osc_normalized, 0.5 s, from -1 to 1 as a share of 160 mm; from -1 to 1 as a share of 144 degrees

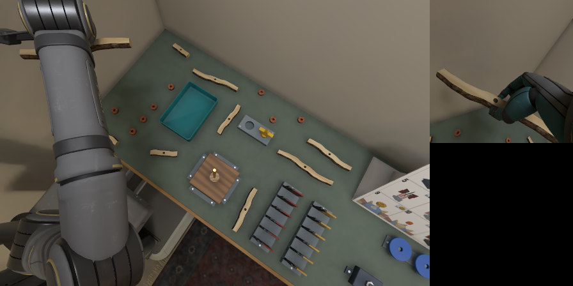R 418 201 353, -28 32 -91, 75 66 0, 7, tips 13 26 104, 13 54 105, 5 37 53. Base. Camera 334 -223 729, 19 13 -97, 56 -83 0

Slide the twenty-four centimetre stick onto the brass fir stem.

[-0.062, -0.101, 0.015, 0.000, -0.003, -0.059, 1.00, 0.000, 0.000, 0.000, 0.000, 0.000, 0.000, 0.000, 0.000, 0.000, 0.000, 0.000, 0.000]
